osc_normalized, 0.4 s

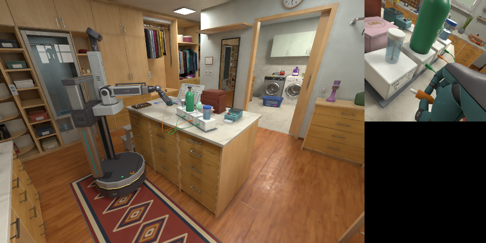R 691 -22 998, 20 14 -97, 63 -77 2, 0, tips 18 36 105, 19 58 103, 7 32 70, -8 28 64, -17 31 57. Base. Camera 686 -1610 1475, 7 92 -39, 100 -9 -3

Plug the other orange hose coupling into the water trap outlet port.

[0.053, -0.305, -0.296, 0.157, 0.072, -0.273, 1.00, 0.000, 0.000, 0.000, 0.000, 0.000, 0.000, 0.000, 0.000, 0.000, 0.000, 0.000, 0.000, 0.000, 0.000, 0.000, 0.000, 0.000, 0.000]
